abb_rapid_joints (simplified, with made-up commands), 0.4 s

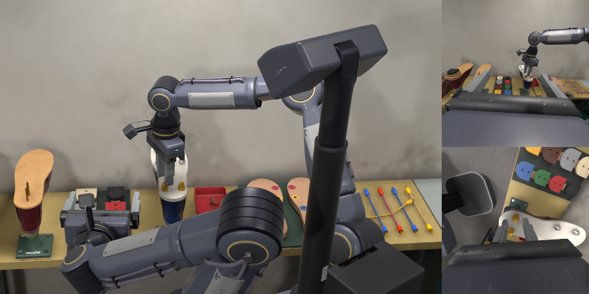R joints -9 44 27 72 -36 80 138, 530 -47 206, 1 0 -100, 99 -11 1, 31. L joints 40 -31 -6 139 76 73 59, 322 224 373, 81 -59 -7, -59 -81 2, 110. Torso joints 510. Base. Camera -707 751 1207, 67 -52 -53, -60 -80 4
T_ROB_R: MoveAbsJ [-9.0,44.2,26.8,72.3,-36.4,79.9,137.7], v10, fine, tool0;
T_ROB_R: g_MoveTo 31.5;
T_ROB_L: MoveAbsJ [39.8,-31.3,-5.8,139.3,75.7,73.0,59.5], v10, fine, tool0;
T_ROB_L: g_MoveTo 110.0;
Set_torso [510.2];
Set_base [0.0,0.0,0.0];

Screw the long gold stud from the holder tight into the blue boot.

T_ROB_R: MoveAbsJ [-3.1,22.1,33.8,95.6,-38.0,63.9,135.4], v300, fine, tool0;
T_ROB_L: MoveAbsJ [39.8,-31.2,-5.8,139.4,75.7,73.0,59.3], v10, fine, tool0;
